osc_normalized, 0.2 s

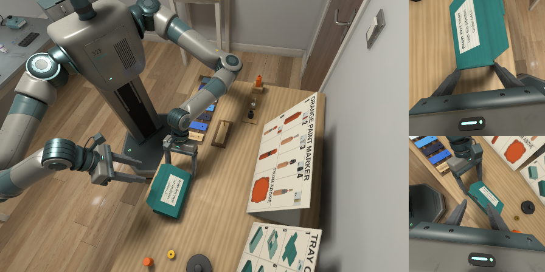R 552 -230 182, 26 47 -85, 93 -36 9, 60. L 588 -103 20, 20 -37 -91, -87 -50 1, 100. Base. Camera 975 -212 867, -44 30 -84, 69 72 -10

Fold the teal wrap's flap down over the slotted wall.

[0.085, 0.056, 0.036, -0.043, 0.002, 0.228, 0.06, 0.000, 0.000, 0.000, 0.000, 0.000, 0.000, -0.49, 0.000, 0.000, 0.000]
